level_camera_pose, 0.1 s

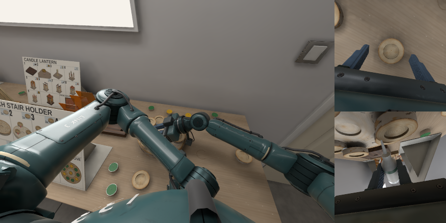R -59 428 342, -85 50 17, -20 0 -98, 28. L 60 485 136, -2 97 25, 100 1 6, 92. Base. Head 12 42. Camera 541, 0 67 74, 100 0 0
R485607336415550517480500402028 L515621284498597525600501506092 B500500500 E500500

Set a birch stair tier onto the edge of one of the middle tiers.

R485608335415550517481501402000 L515622284
